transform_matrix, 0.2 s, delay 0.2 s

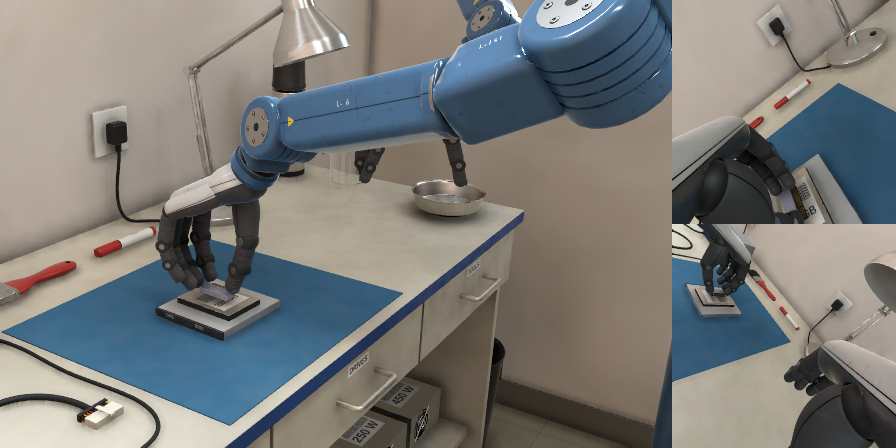R 360 -301 140, 0 0 -100, 96 -29 0, 136, tips 21 -15 175, 30 149 177, 5 149 178, -18 150 173, -40 147 146. L 716 -111 59, 1 -2 -100, -68 74 -2, 30, tips 20 -40 177, 29 -89 178, 5 -93 178, -18 -85 173, -39 -88 155. Camera 830 1014 562, -23 -91 -35, -97 24 3
right matrix: 0.294 0.956 0.004 0.360 0.956 -0.295 0.003 -0.301 0.004 0.003 -1.000 0.140; gripper: 0.136; thumb: 0.021 -0.015 0.175; index: 0.030 0.149 0.177; middle: 0.005 0.149 0.178; ring: -0.018 0.150 0.173; little: -0.040 0.147 0.146
left matrix: -0.736 -0.677 0.012 0.716 -0.677 0.736 -0.016 -0.111 0.002 -0.020 -1.000 0.059; gripper: 0.030; thumb: 0.020 -0.040 0.177; index: 0.029 -0.089 0.178; middle: 0.005 -0.093 0.178; ring: -0.018 -0.085 0.173; little: -0.039 -0.088 0.155

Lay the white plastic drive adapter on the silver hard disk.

right matrix: 0.295 0.956 0.005 0.360 0.956 -0.295 0.003 -0.301 0.004 0.004 -1.000 0.140; index: 0.030 0.149 0.176; little: -0.039 0.148 0.146
left matrix: -0.736 -0.677 0.012 0.716 -0.677 0.736 -0.015 -0.112 0.001 -0.019 -1.000 0.056; gripper: 0.014; thumb: 0.022 -0.052 0.174; index: 0.029 -0.083 0.176; middle: 0.006 -0.088 0.177
